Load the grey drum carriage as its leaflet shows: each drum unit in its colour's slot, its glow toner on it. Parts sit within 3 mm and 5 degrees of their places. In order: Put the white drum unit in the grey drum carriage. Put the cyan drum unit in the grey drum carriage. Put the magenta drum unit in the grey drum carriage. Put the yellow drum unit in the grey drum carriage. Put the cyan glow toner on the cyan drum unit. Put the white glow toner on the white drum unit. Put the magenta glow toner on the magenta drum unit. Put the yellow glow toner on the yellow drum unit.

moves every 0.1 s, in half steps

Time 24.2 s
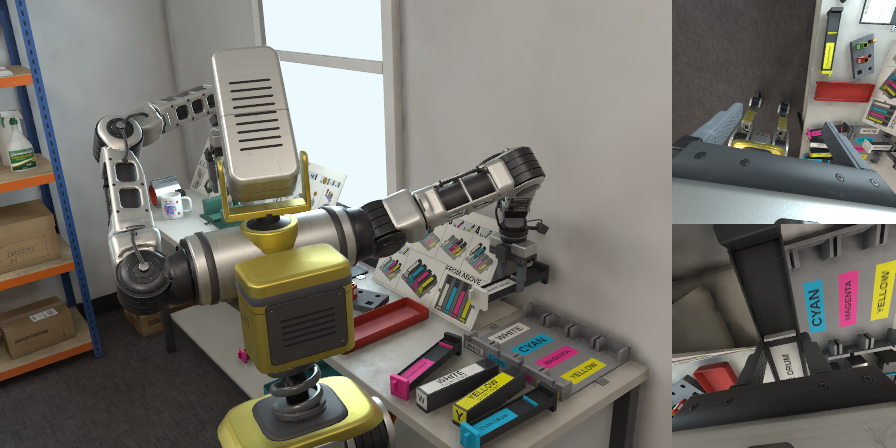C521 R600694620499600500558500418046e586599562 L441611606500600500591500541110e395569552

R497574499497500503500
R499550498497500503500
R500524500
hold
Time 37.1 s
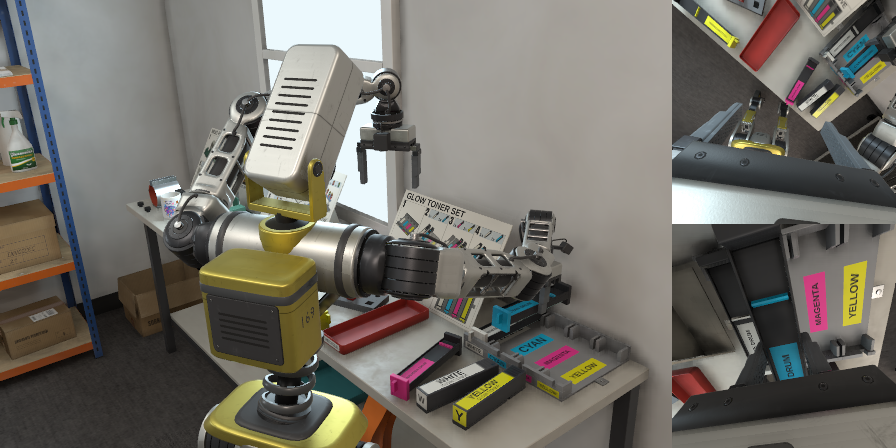C521 R610699603496600498558501419046e584641536 L525611594500600500590500457110e454569594

R507568508
R504542501499500498500
R504520499
hold
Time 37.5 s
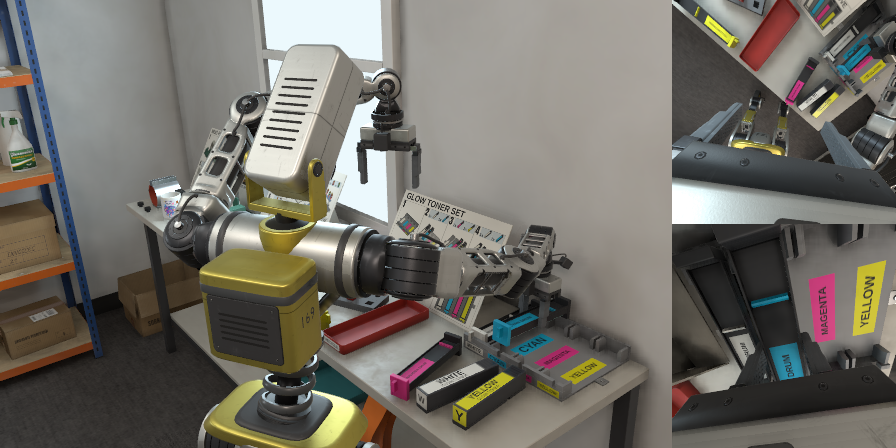C521 R610708604496600498558500419046e579642542 L525611594500600500590500457110e454569594

hold
hold
R504504501
R504510501498502501500
R503514501
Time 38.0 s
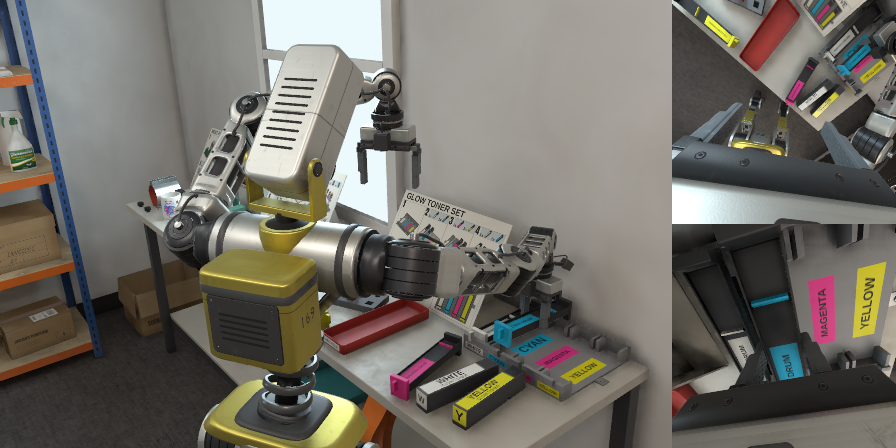C521 R611709604496600497558500418046e578642543 L525611594500600500590500457110e454569594

R501514502
R503512503
R506508504
R503508503502500499500
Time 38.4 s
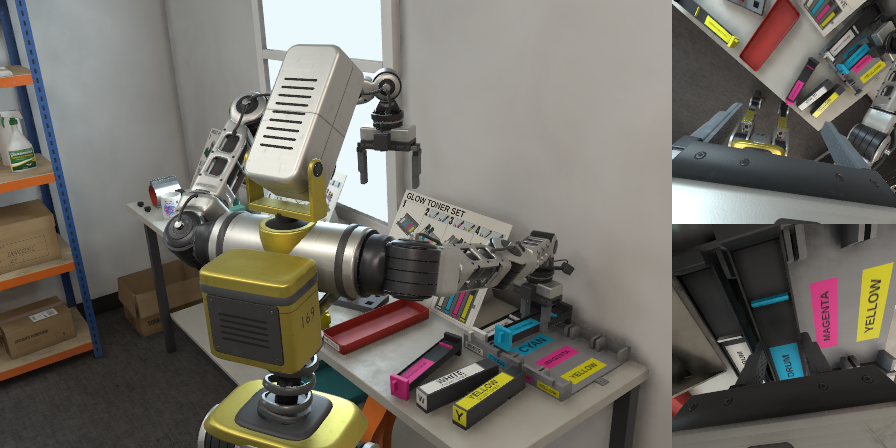C521 R612712604496600497558500418046e574640548 L525611594500600500590500457110e454569594

R500514500503500497500
R499522498502500495500
R499526498502500495500
R497524499
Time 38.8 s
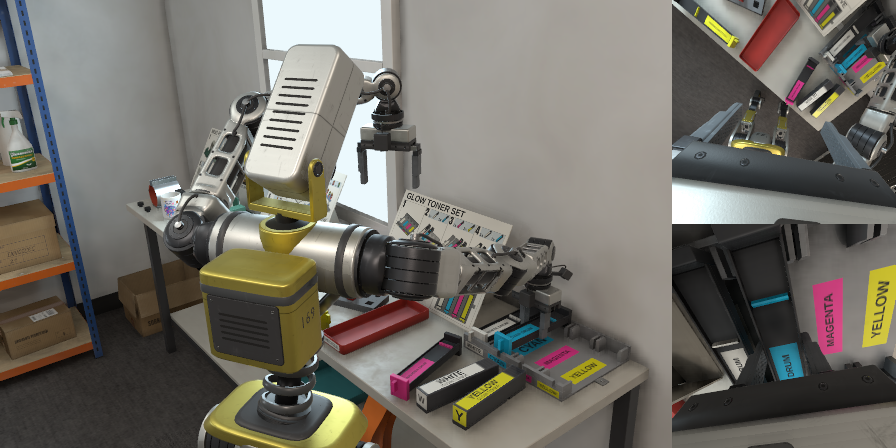C521 R612716604499600499558500418046e575643546 L525611594500600500590500457110e454569594

R499518498501500497500
R499516498
R499512498
R500506500
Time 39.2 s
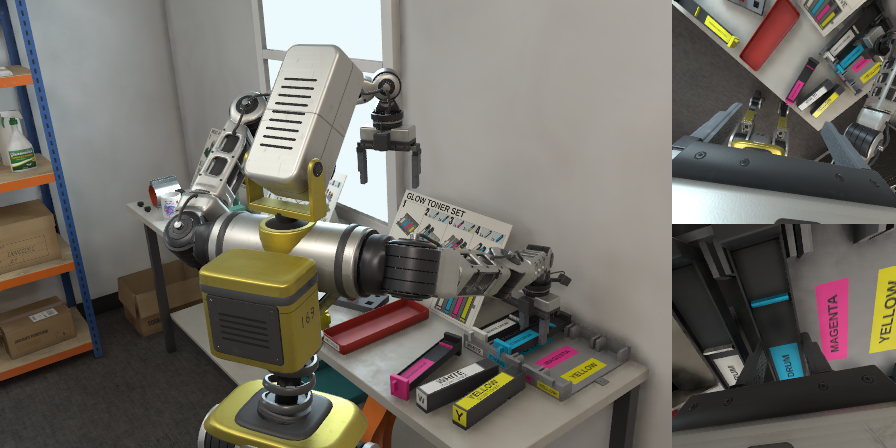C521 R611720604500600500558500418046e574645546 L525611594500600500590500457110e454569594

hold
hold
hold
R499506498500500500513
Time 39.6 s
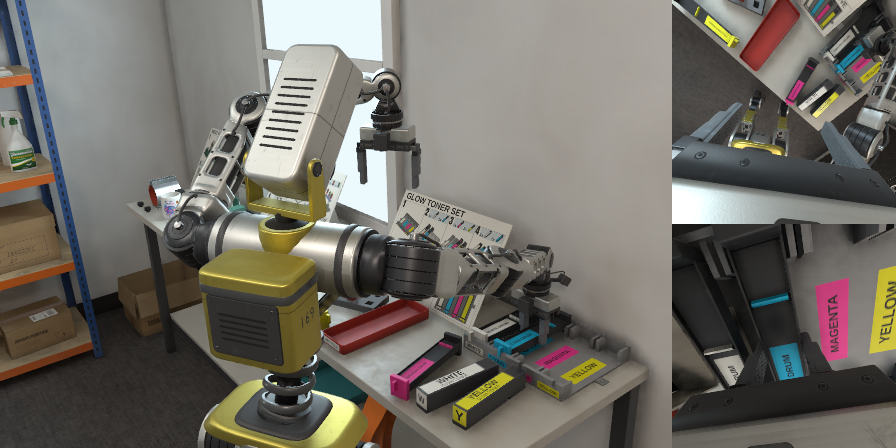C521 R611720604500600500558500418046e573644547 L525611593500600500590500457110e454569594

hold
hold
hold
R500484500
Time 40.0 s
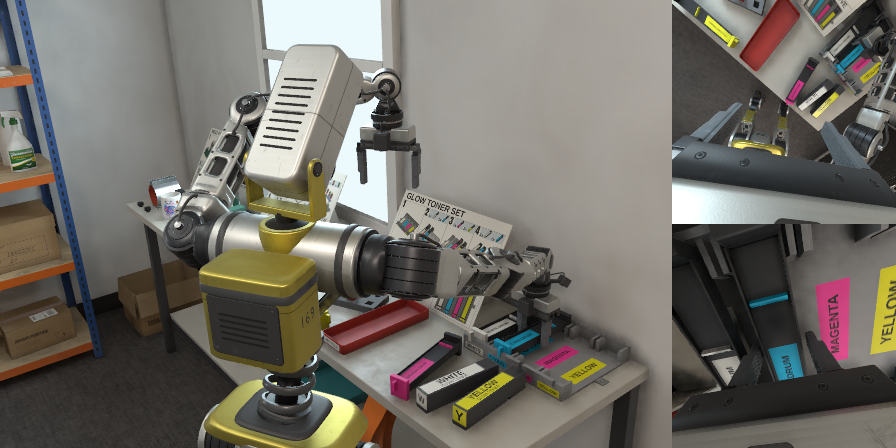C521 R611720604500600500558500418059e574645546 L525611594500600500590500457110e454569594

R501458502
R500424500
R495394498
R476396491501498502500e541488452
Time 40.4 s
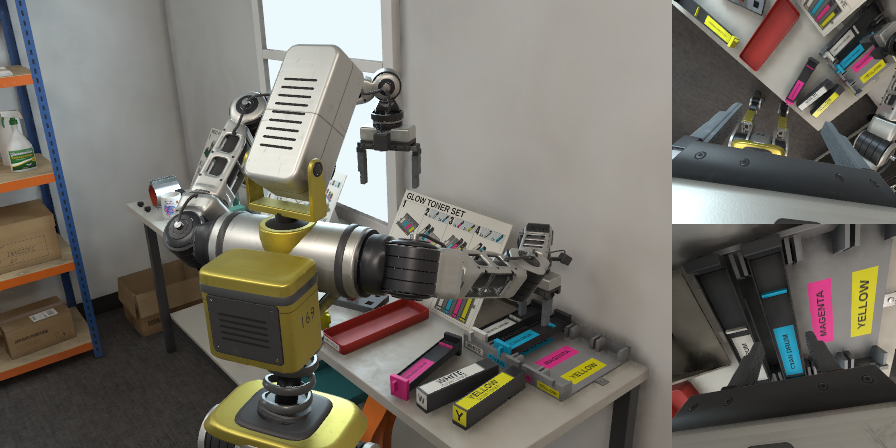C521 R611702604501600500558500418059e581643538 L525611594500600500590500457110e454569594

R445424481501494502500e532508447
R421454472500492500497e524522445
R399474465498490501500
R383488460499488503500
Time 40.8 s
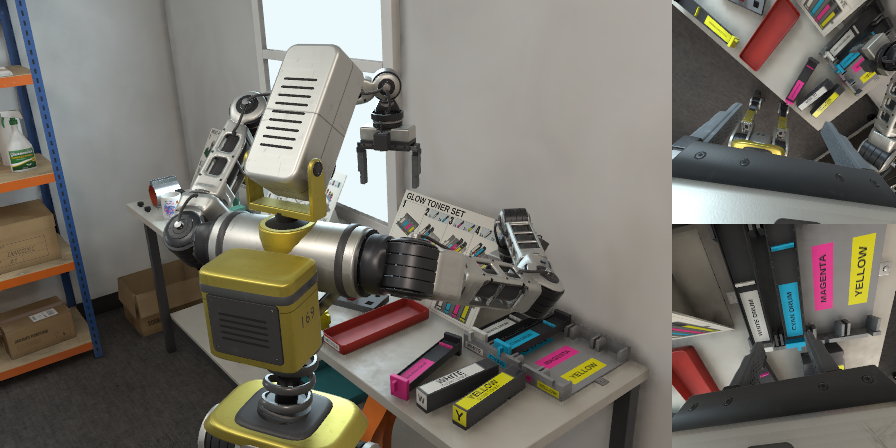C521 R592693598501600500563500422056e587646527 L525611594500600500590500457110e454569594

R375494456499486503500
R375494456499486503500
R373494457499488503500
R375496456498488501497e499504498
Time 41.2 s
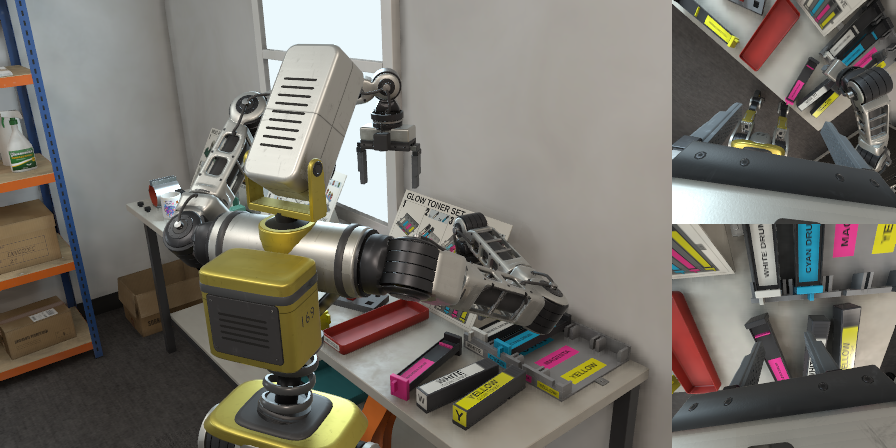C521 R566692589501600501570500429056e587651521 L525611594500600500590500457110e454569594

R375498456498486501497e501490510
R381506461499488503500e498490518
R409540470499492503500e492504513
R445570481499494503500
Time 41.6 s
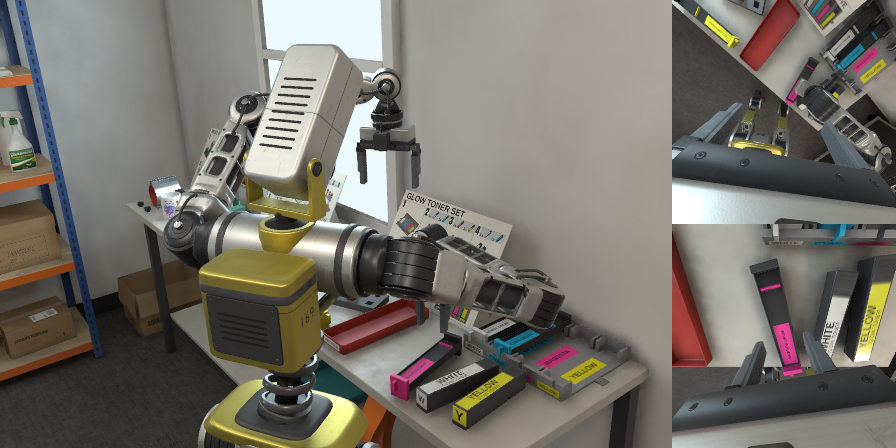C521 R545697581501600500575499434053e587650523 L525611594500600500590500457110e454569594

R474570492
R491552499
R498528501
R500510500
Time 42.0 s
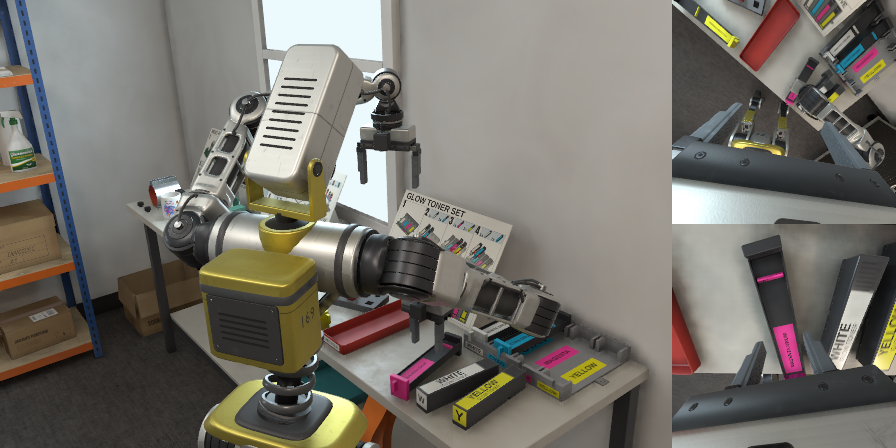C521 R543706581500600500576500435053e585654522 L525611594500600500590500457110e454569594

hold
hold
R501520502
R503540501
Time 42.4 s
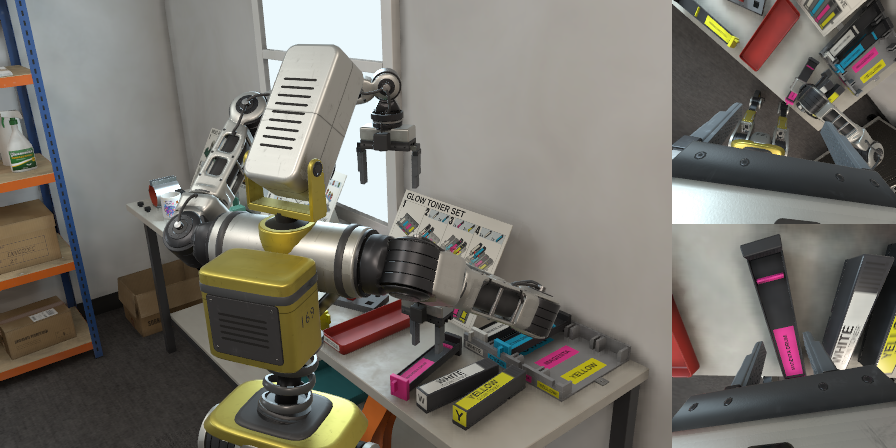C521 R543709581500600500576500435053e585654522 L525611593500600500590500457110e454569594

R502552499
R501554502
R500548500
R500536500
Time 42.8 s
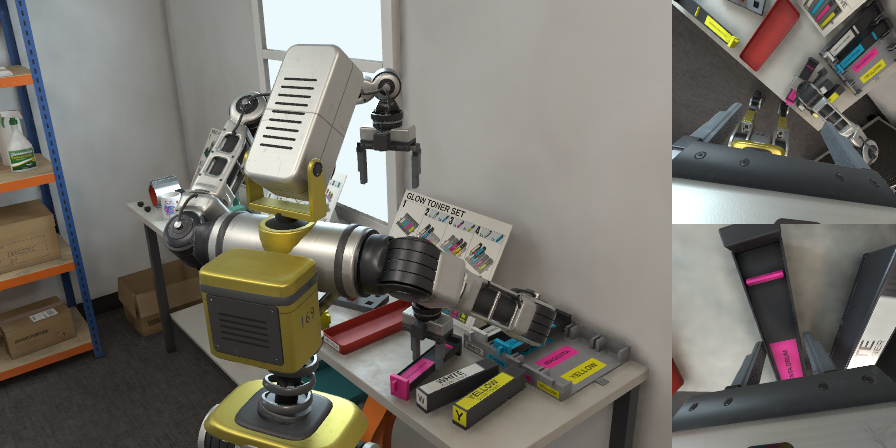C521 R543720581500600500576500435053e583658521 L525611594500600500590500457110e454569594

R500520500
R500508500
hold
hold
R500500500500502500460
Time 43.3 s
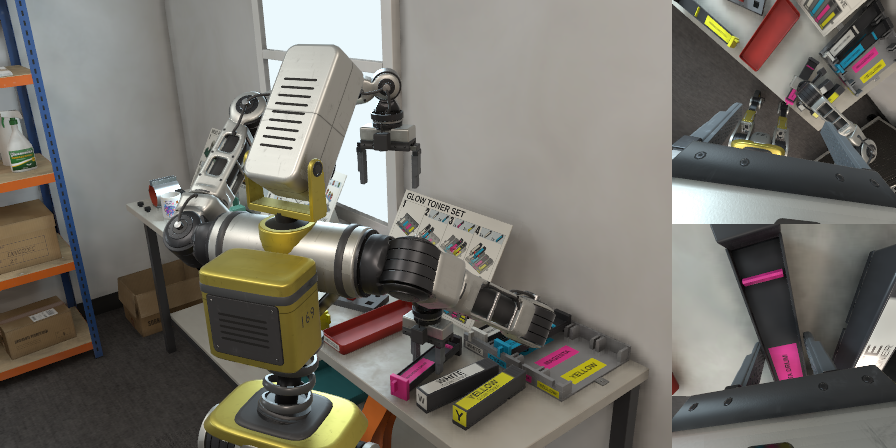C521 R543721581500600500576500435053e582659521 L525611594500600500590500457110e454569594

R500500500500502500460
R500500500500500500460
hold
hold
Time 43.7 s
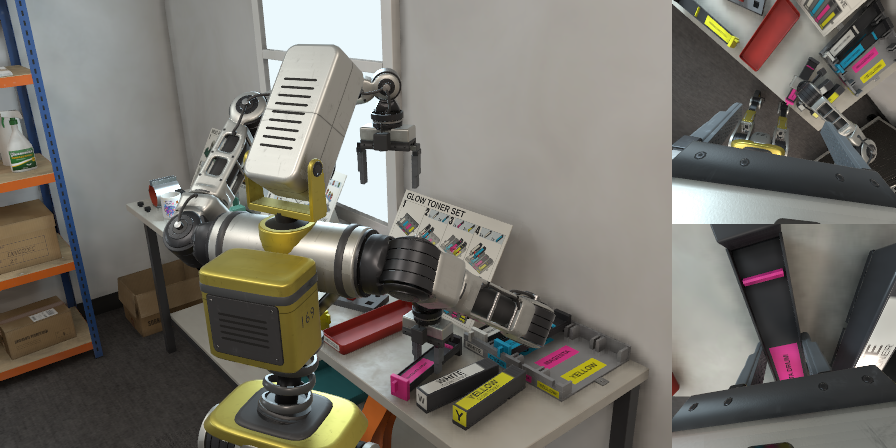C521 R543721581500600500576500435046e582659521 L525611594500600500590500457110e454569594

R500500500500500500490
R500500500500500500490
R500500500500500500490
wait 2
R500472500
R500440500
R501404502
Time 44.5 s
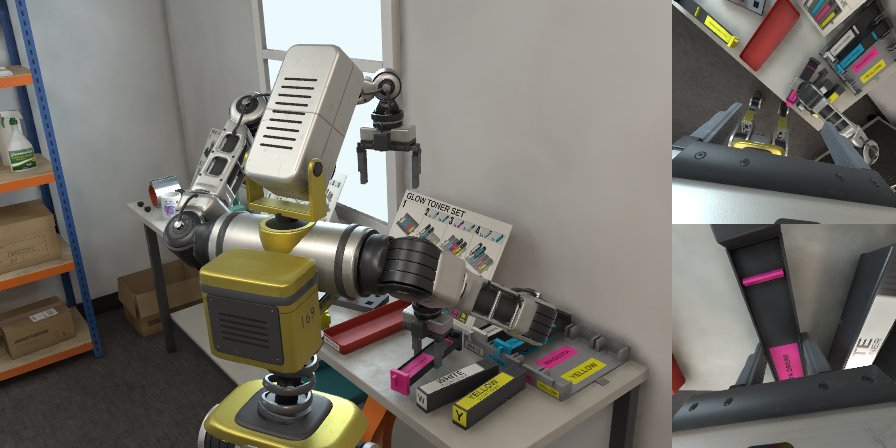C521 R543716581500600500576500435046e583657521 L525611594500600500590500457110e454569594

R505384502
R531386504500502500500
R561404506500506500500
R595444512500508500500
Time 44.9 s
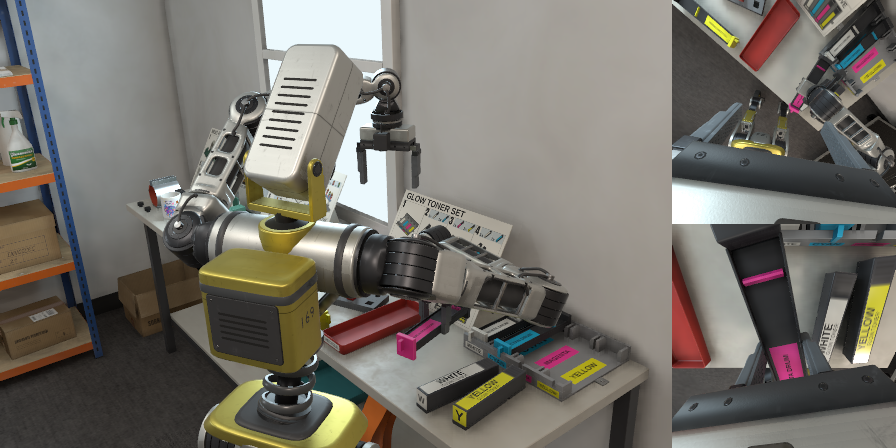C521 R550693582500600500574500433046e589647521 L525611594500600500590500457110e454569594

R617478515500510500500
R627496513500512500500
R630496515502512499500
R630496515501512497500
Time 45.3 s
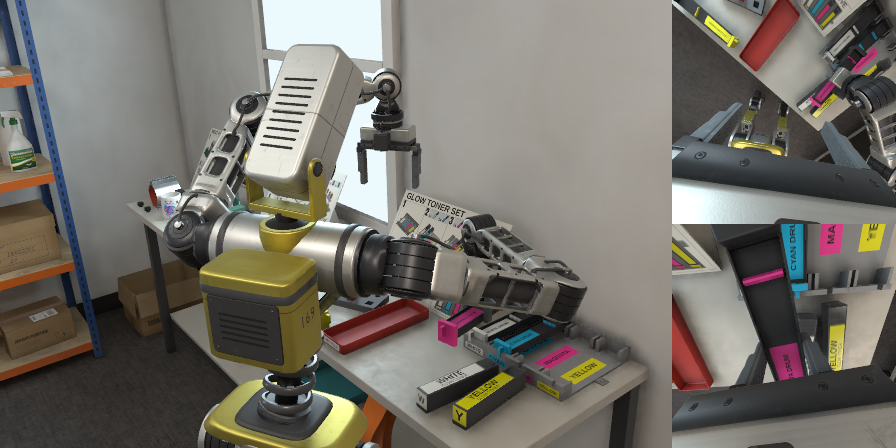C521 R576691584499600500569500428046e594641514 L525611594500600500590500457110e454569594

R628496515501512497500
R627498513500512500500
R627498513500512500500
R625506514499512498500
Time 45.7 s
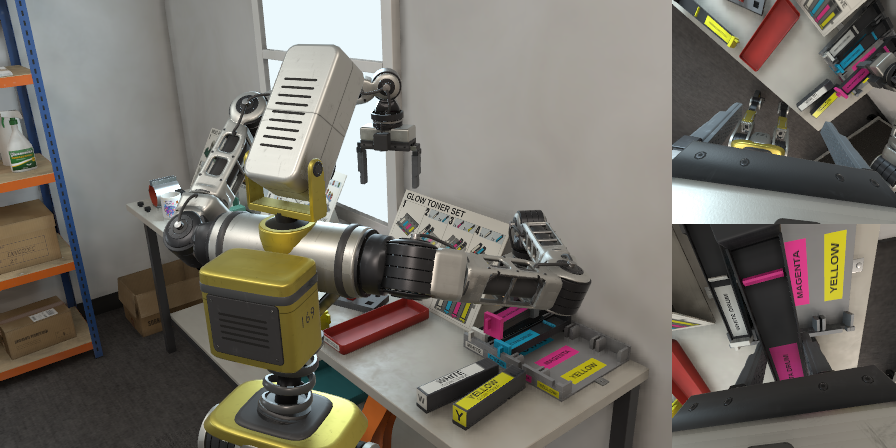C521 R603691587499600500562500422046e595638515 L525611594500600500590500457110e454569594

R617518515499510498500
R582548510498506501500
R542574505497504503500
R515572501497502503500
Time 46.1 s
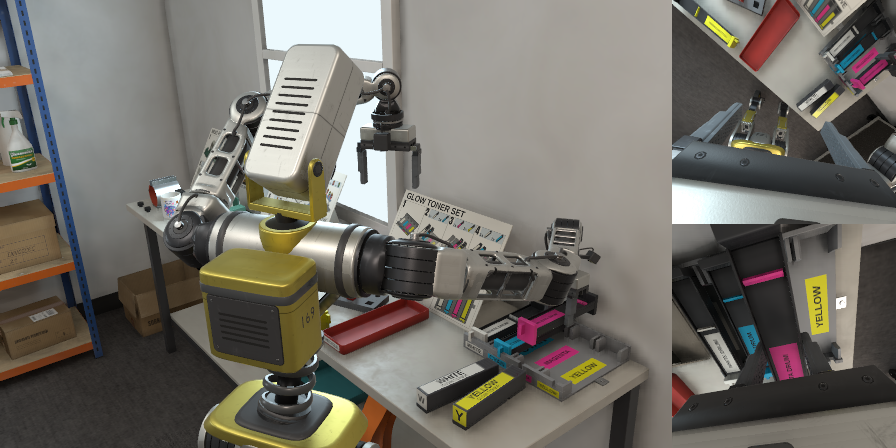C521 R621700589497600498558500418046e591638525 L525611594500600500590500457110e454569594

R503552501497500503500
R496528501
hold
hold
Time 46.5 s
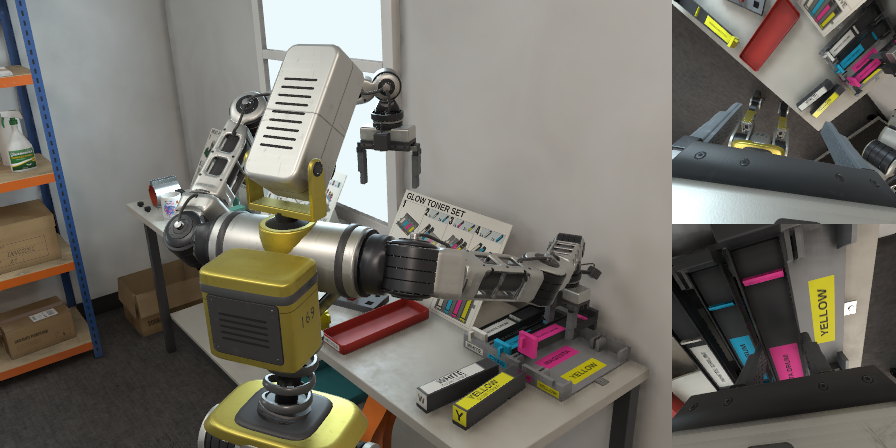C521 R622708589496600497558500418046e588641529 L525611594500600500590500457110e454569594

hold
R500504500
R500512500
R499516498
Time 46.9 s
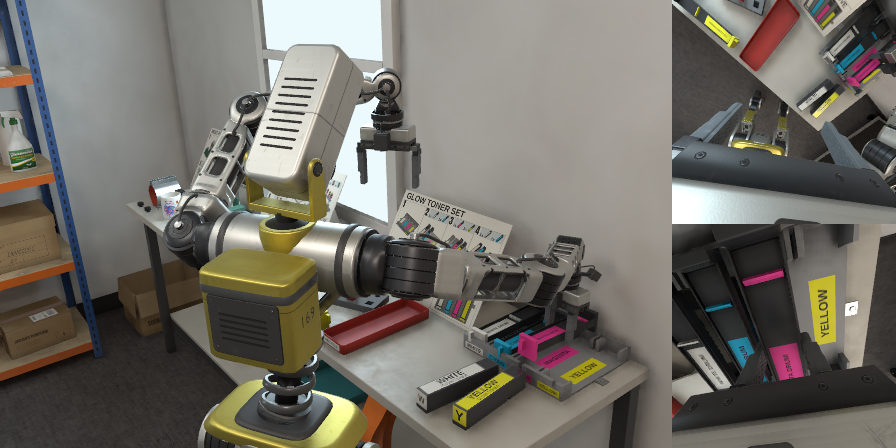C521 R622709589495600497558500418046e588641529 L525611594500600500590500457110e454569594

R500516500
R501510504
R503506503
R503508503501500497500
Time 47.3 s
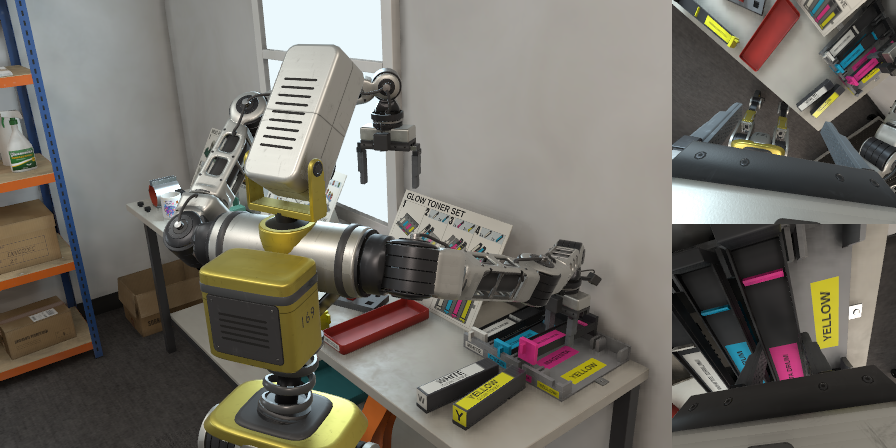C521 R622712589496600497558500418046e587642531 L525611594500600500590500457110e454569594

R501516502503500497500
R498522501503500497500
R499524498503500497500
R499522498503500497500
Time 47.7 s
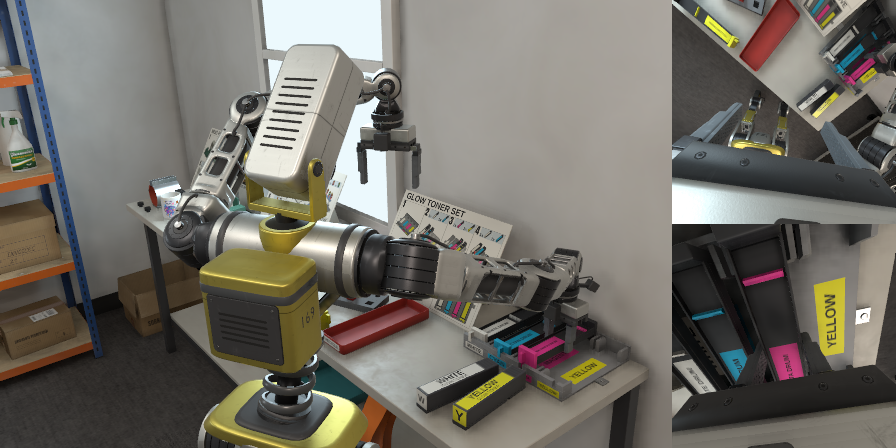C521 R622717589498600499558500418046e586644530 L525611594500600500590500457110e454569594

R499518498501500497500
R499516498
R497514499
hold
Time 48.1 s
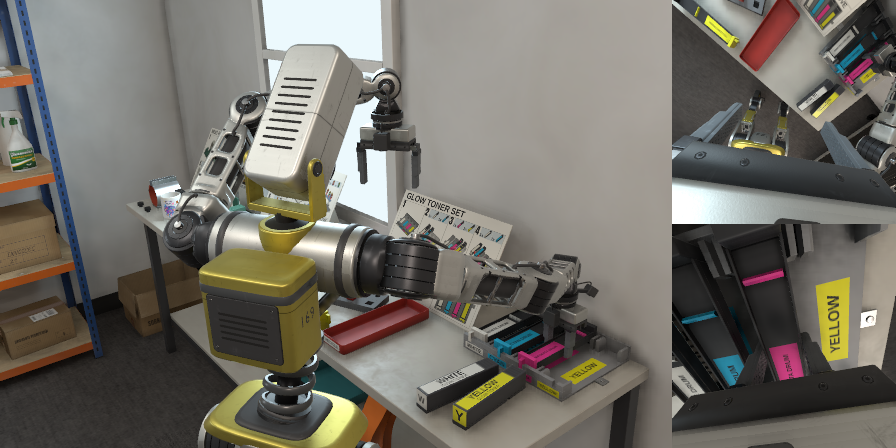C521 R622720589500600500558500418046e586646530 L525611594500600500590500457110e454569594

R499504498500500500500
hold
hold
R500506500500500500513
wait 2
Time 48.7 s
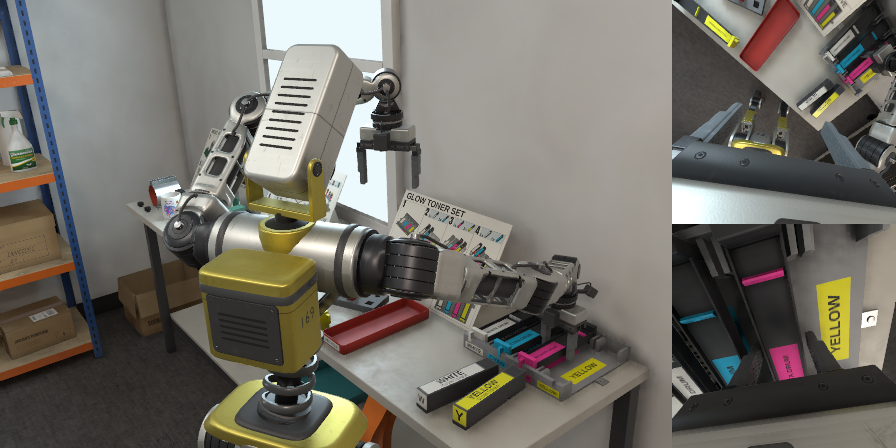C521 R622721589500600500558500418059e585646530 L525611593500600500590500457110e454569594

hold
R499494498
R500472500
R500446500
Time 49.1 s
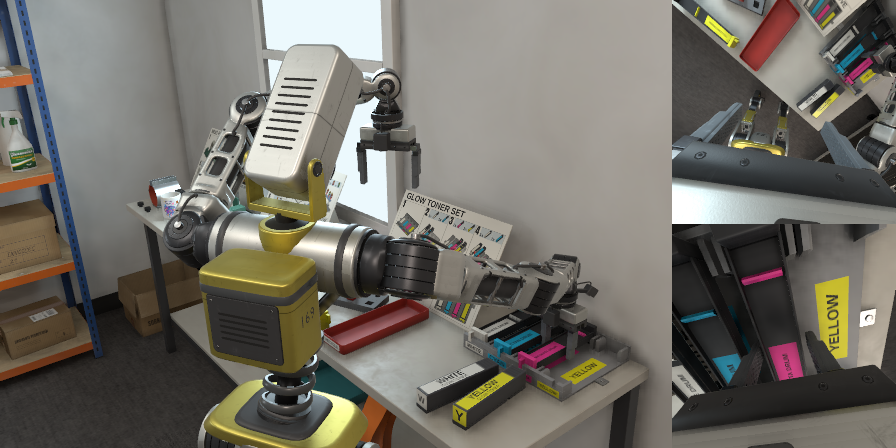C521 R622719589500600499558500418059e586645529 L525611594500600500590500457110e454569594

R499414503502502499500
R495394504502508499500e526470472
R482400510500530500500
R468424517498552501500
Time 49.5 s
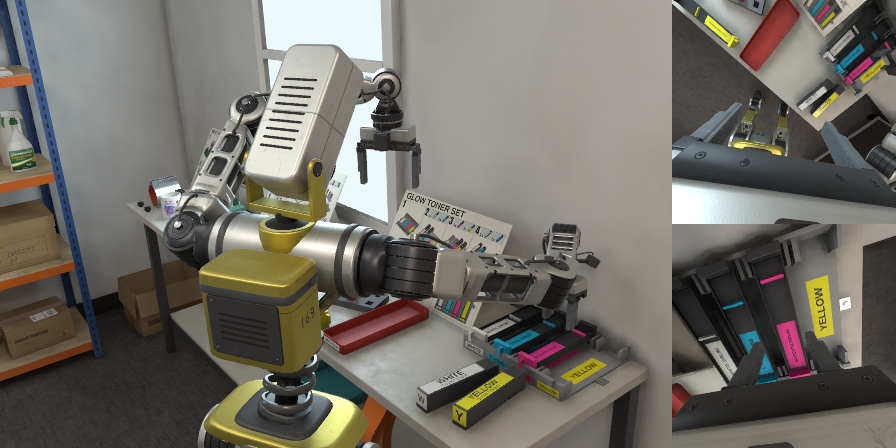C521 R621701590500600501553501416059e591639523 L525611593500600500590500457110e454569594

R458452525500566500500
R456474526500570500500
R456484526501572502500
R456486526501572502496
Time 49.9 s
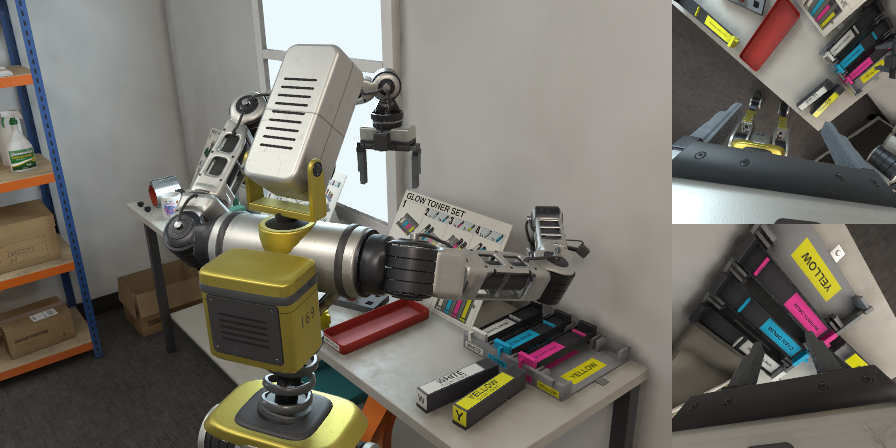C521 R611691595500600501501501400059e591638525 L525611594500600500590500457110e454569594

R456486526500572500500
R455486524498570501500
R455486524500570500500
R456486526500572500500
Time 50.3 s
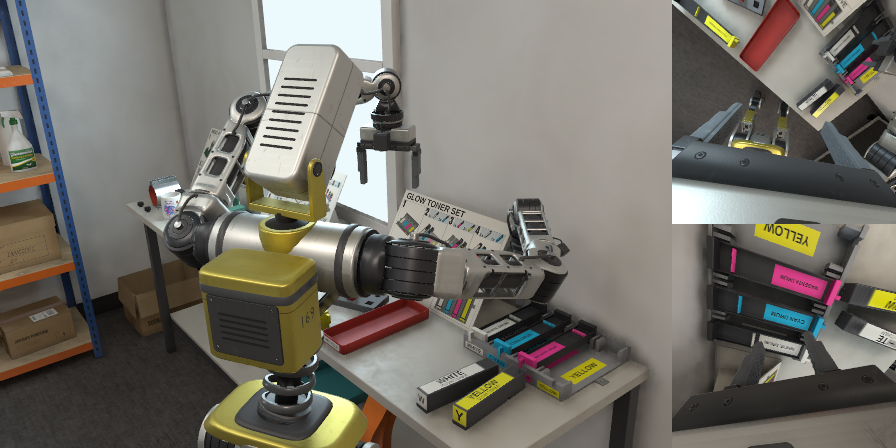C521 R603688600500600500457500410055e589639529 L525611594500600500590500457110e454569594

R456486526500572500500
R456484526500572500500e481510525
R457486523500572500500
R457486523501572502500
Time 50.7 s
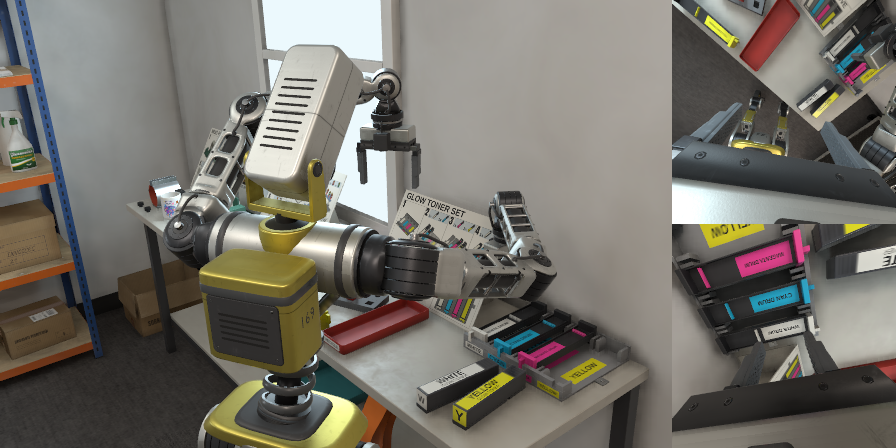C521 R592685606501600500414501450055e585641535 L525611594500600500590500457110e454569594

R456486526500570500500
R456486526500570500500
R461488522500564500500
R466488518500556500500
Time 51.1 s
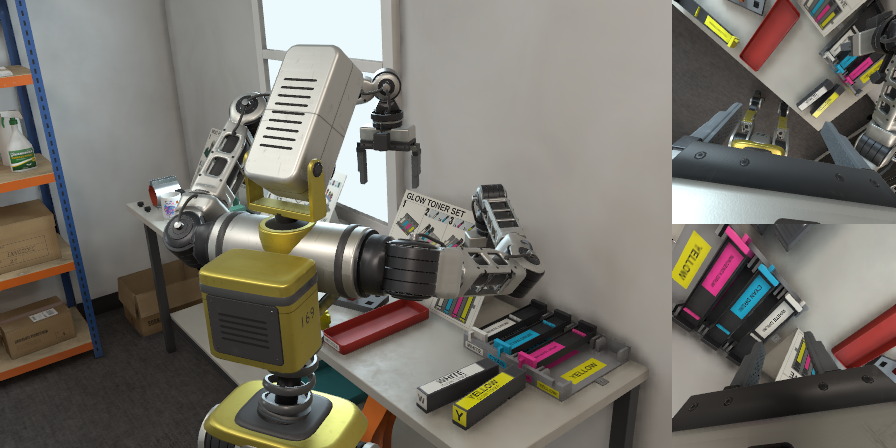C521 R583682611500600500400500498055e581641540 L525611594500600500590500457110e454569594

R474490515500542500500
R482494510500528500500
R491498505500516500500
hold
